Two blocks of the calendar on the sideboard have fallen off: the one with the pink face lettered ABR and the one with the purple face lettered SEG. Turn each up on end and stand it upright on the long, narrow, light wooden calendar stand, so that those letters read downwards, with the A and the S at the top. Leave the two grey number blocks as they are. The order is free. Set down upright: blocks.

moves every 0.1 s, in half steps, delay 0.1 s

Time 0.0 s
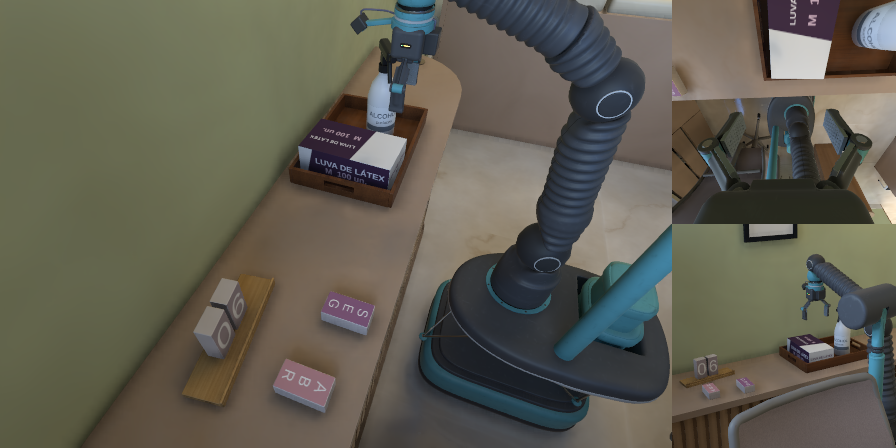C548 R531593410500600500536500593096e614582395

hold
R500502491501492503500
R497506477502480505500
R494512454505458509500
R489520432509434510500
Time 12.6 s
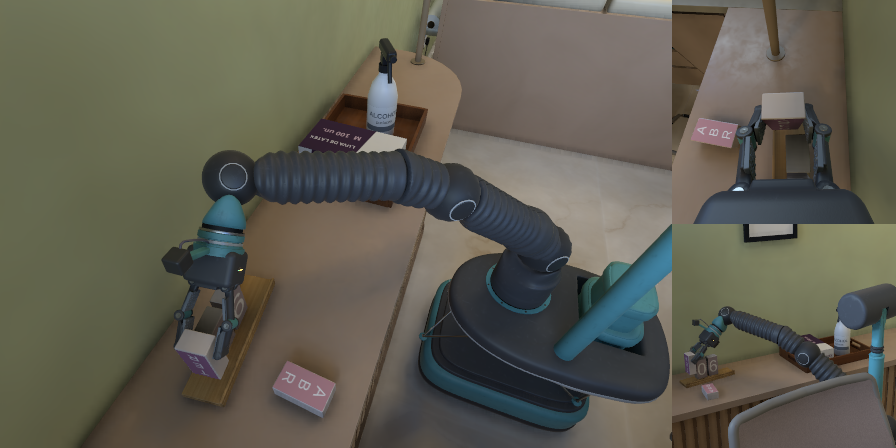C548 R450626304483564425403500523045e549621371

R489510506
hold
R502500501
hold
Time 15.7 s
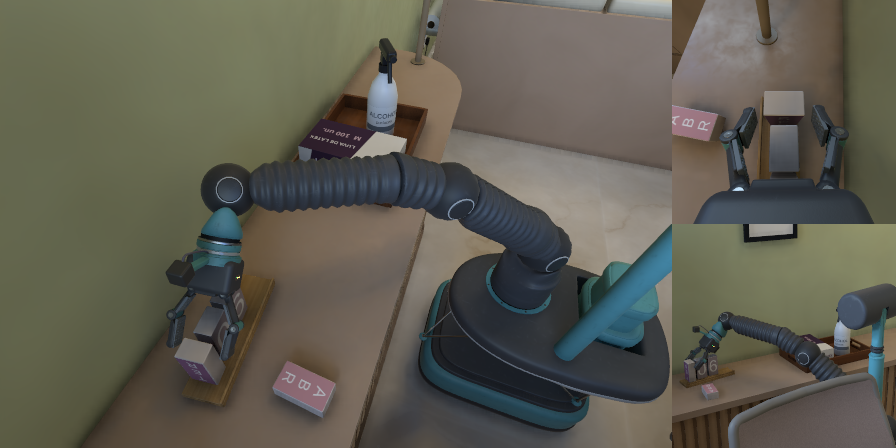C548 R451629308479572434402485515070e551617371

R574438515563460545500
R601456490572454545500
R613488467576450540500
R613514454579446535500
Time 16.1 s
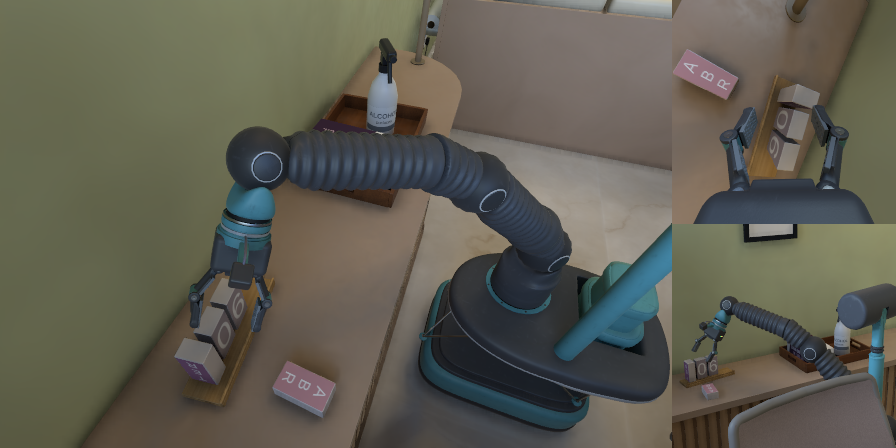C548 R467620308470587460412459477070e569603366

R603534445581444529500
R593544443582446523500
R577552451577450514500
R559554461568458509500
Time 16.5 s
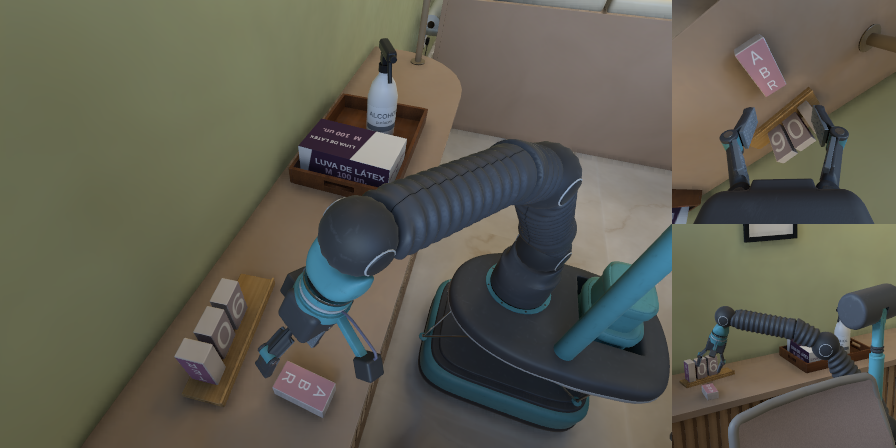C548 R489629296459591504443478421070e584598355

R533546475550468505500
R515534487532480501500
R503516499516490498500
R502506501
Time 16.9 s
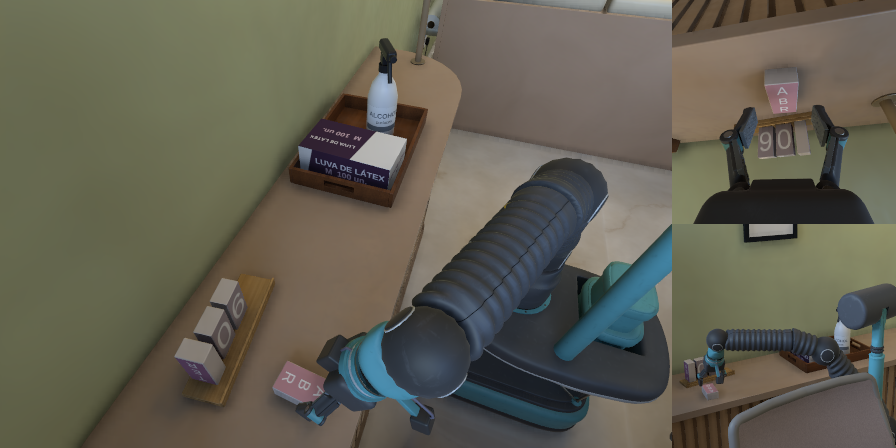C548 R494636292455587520458499409070e586600350

R501500503500500500500
R500500500
R500500500
R497508501
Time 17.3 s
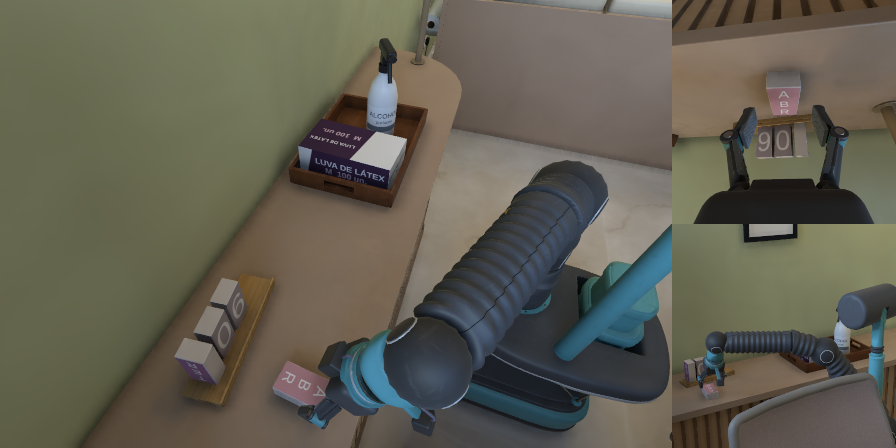C548 R494636293455587521458500409070e586600350

R494520504
R491530505
R491534505
R491534505
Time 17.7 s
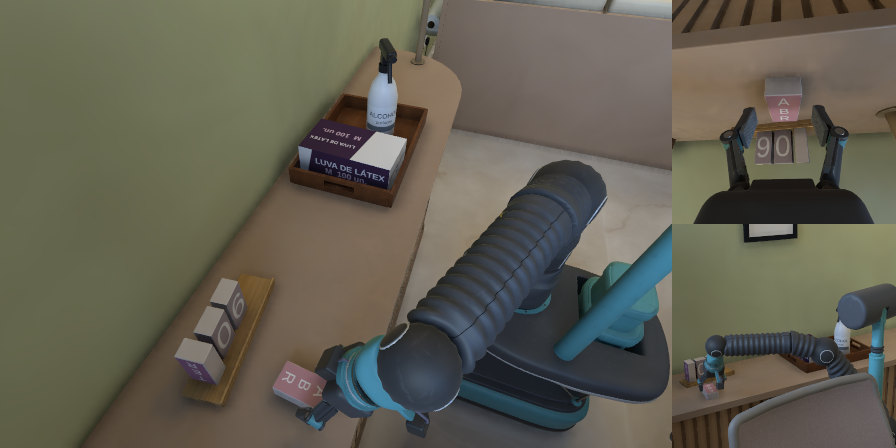C548 R492643293455587521458500409070e586600350

R491530505
R494522504
R497514501
R500506500
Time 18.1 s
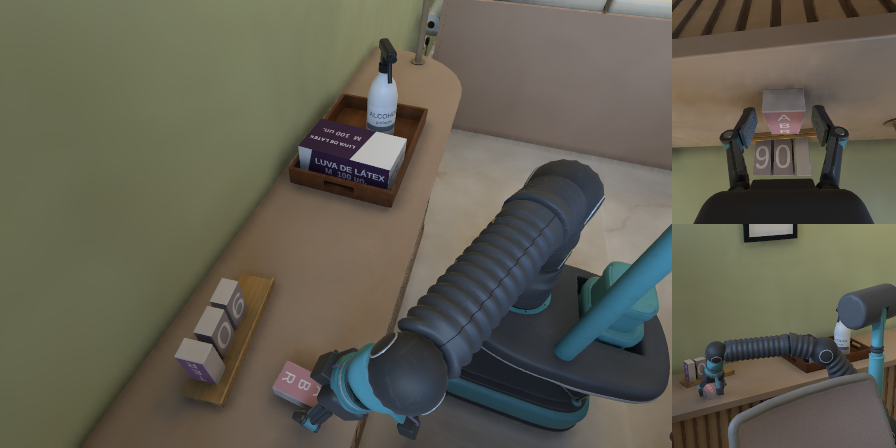C548 R491647294455587521458500409070e585600350

R500502500
hold
R500500500500500500460
R500500500500500500460
R500500500500500500460
R500498500500500500460
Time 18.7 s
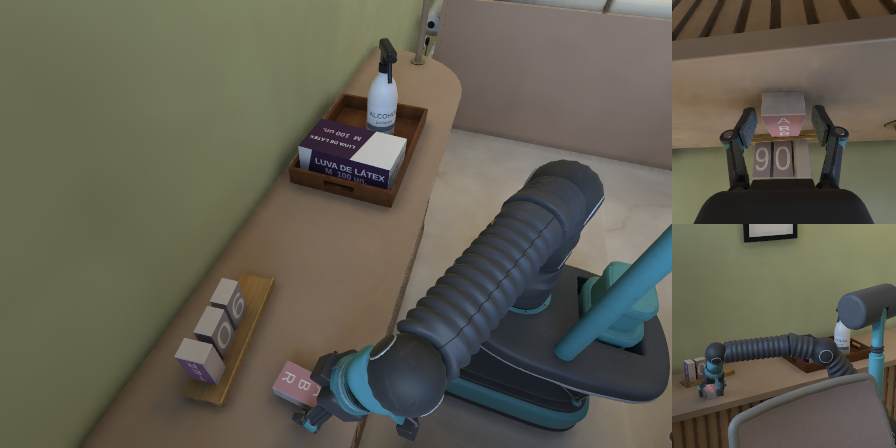C548 R491647294455587521458500409064e585600350

R500498500500500500460
R502500501500500500490
R501500503500500500490
R499498502500500500490
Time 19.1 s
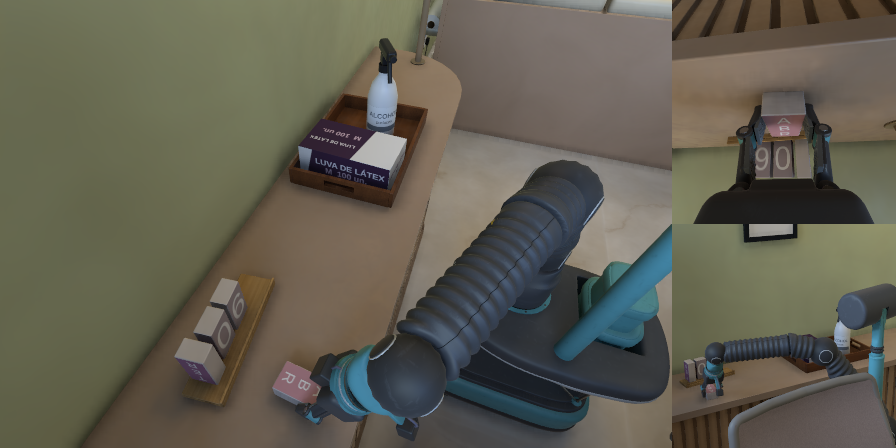C548 R491647294455587521458500409045e585600350

hold
R500500500
hold
hold
hold
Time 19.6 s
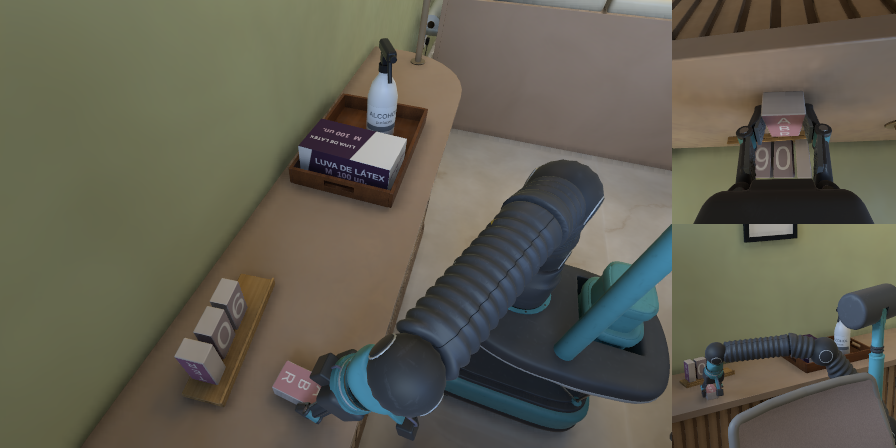C548 R491647294455587521458500409045e585600350

R501484503491506500500
R499468506478512501500
R497446527459522499500
R492436547444530497500
R487434573433536492500
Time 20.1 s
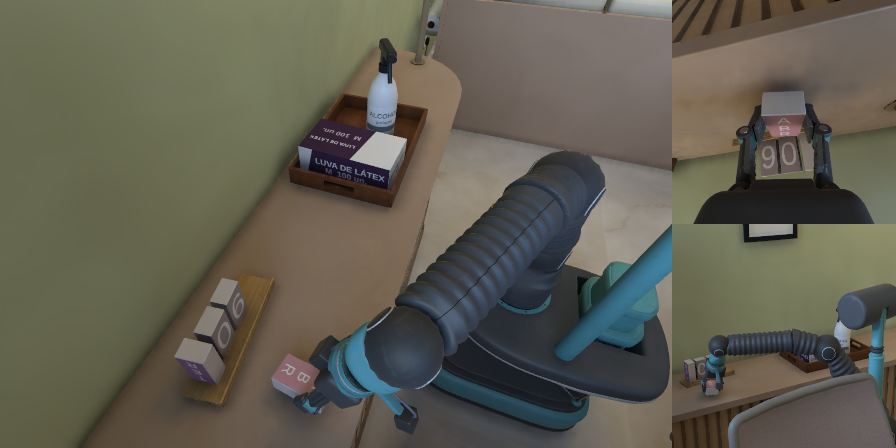C548 R490640297457590507448482417045e588595359

R480444590427540487500
R473454600424544479500
R468462602425544476500
R459474602427540472500
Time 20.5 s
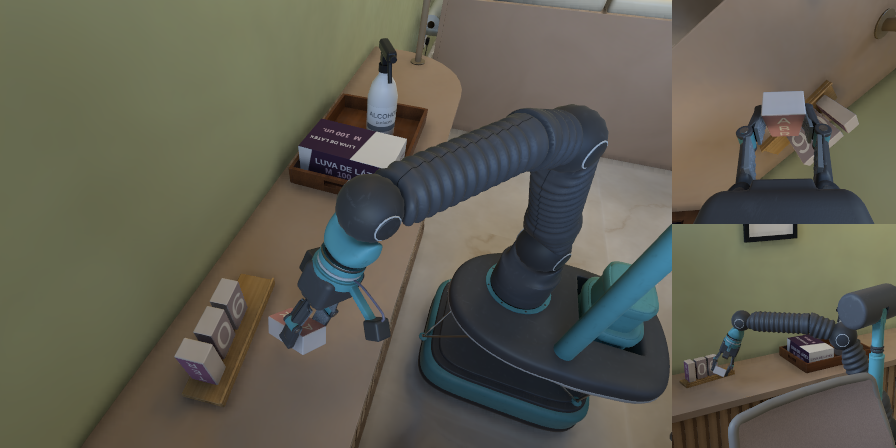C548 R485629316464589471423454455045e592589377

R452482599428538466500
R439492589428536459500
R429500576431534458500
R425508554437528459500
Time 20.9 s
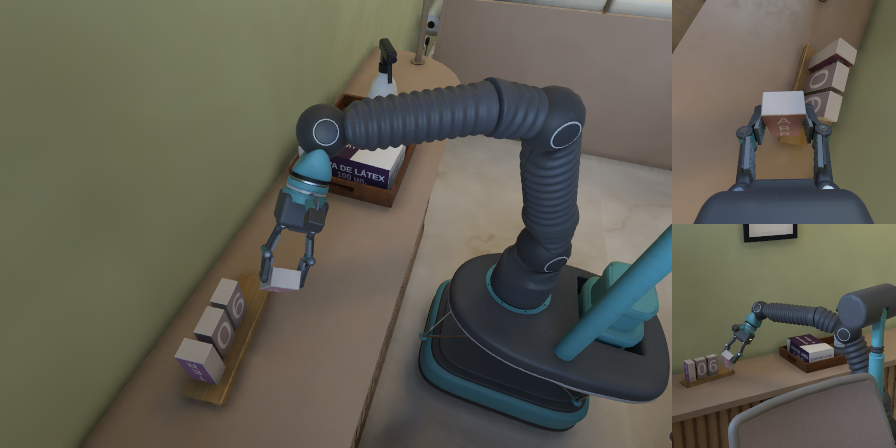C548 R474626336473573437406466502045e583591388

R429512532445522460500
R444514512459514469500
R464510502472508479500
R483504499485504489500
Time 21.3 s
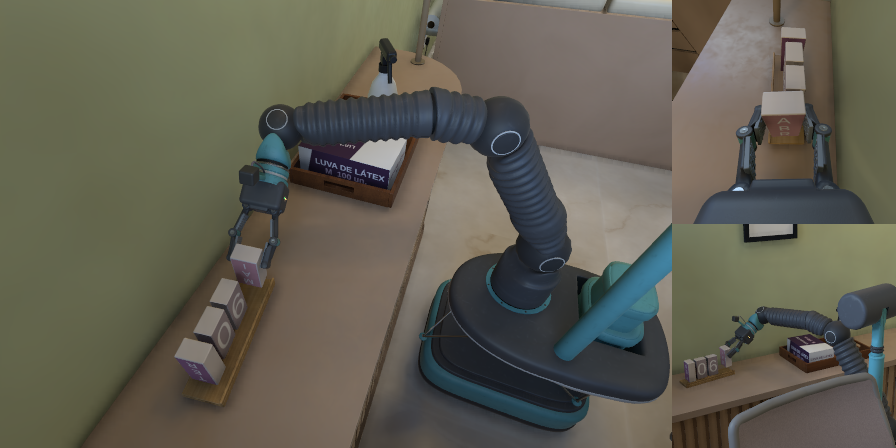C548 R461628343479553418403496522045e568600392

hold
R501498498
hold
hold
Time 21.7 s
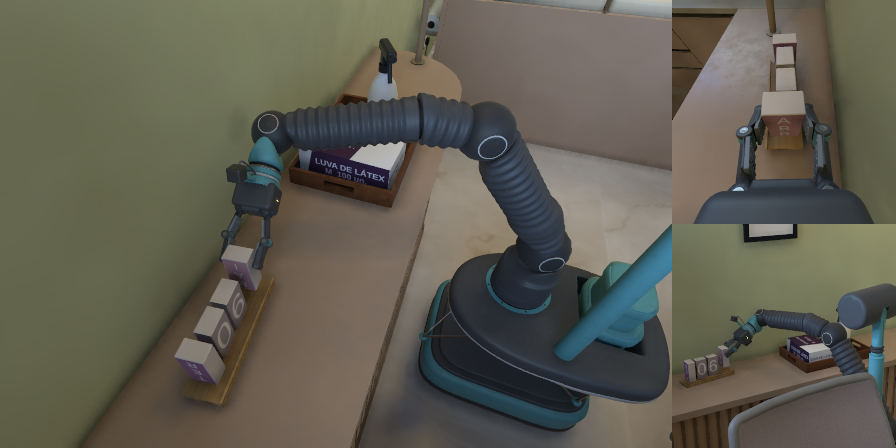C548 R459628342480550416403500524045e567600392

R500500500
R500504500
R500510500
R500516500
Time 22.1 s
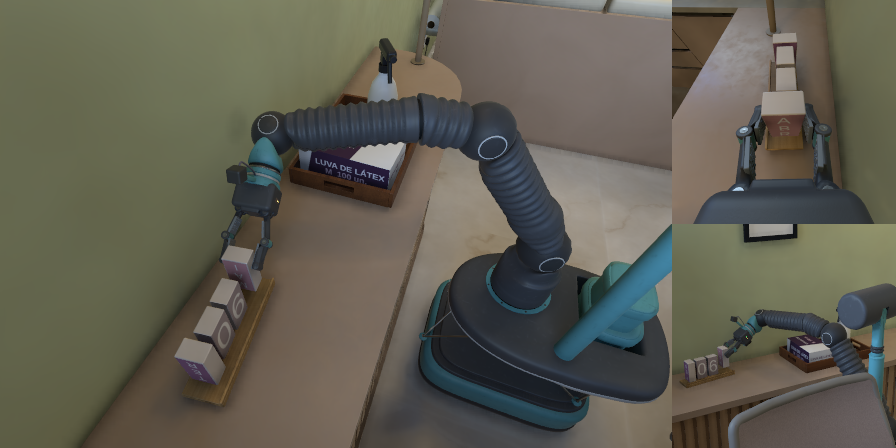C548 R459629342480550416403500523045e567600392

R500520500
R500522500
R500520500499500502500
R500514500
